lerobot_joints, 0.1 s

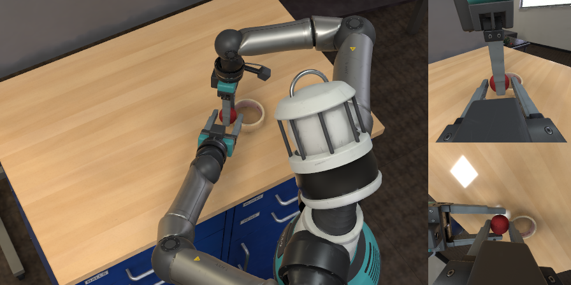R joints 47 92 -57 111 95 -82 16, 282 -388 97, -7 10 -99, 2 -99 -11, 39. L joints 68 -13 -107 75 -146 6 -137, 283 -384 92, 0 -94 -35, -100 -3 8, 52. Torso joints 327. Camera 102 622 1521, 11 -54 -83, -96 -26 4
{"right_j1.pos": 46.8, "right_j2.pos": 92.4, "right_j3.pos": -57.3, "right_j4.pos": 110.8, "right_j5.pos": 94.8, "right_j6.pos": -81.6, "right_j7.pos": 16.4, "right_grip.pos": 48, "left_j1.pos": 67.7, "left_j2.pos": -13.2, "left_j3.pos": -107.0, "left_j4.pos": 74.6, "left_j5.pos": -145.6, "left_j6.pos": 5.6, "left_j7.pos": -137.2, "left_grip.pos": 65, "t1.pos": 327.0}

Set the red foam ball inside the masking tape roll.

{"right_j1.pos": 46.2, "right_j2.pos": 93.0, "right_j3.pos": -57.7, "right_j4.pos": 109.8, "right_j5.pos": 94.5, "right_j6.pos": -80.4, "right_j7.pos": 15.0, "right_grip.pos": 48, "left_j1.pos": 67.7, "left_j2.pos": -10.2, "left_j3.pos": -105.7, "left_j4.pos": 78.8, "left_j5.pos": -146.4, "left_j6.pos": 7.3, "left_j7.pos": -137.6, "left_grip.pos": 100, "t1.pos": 327.0}
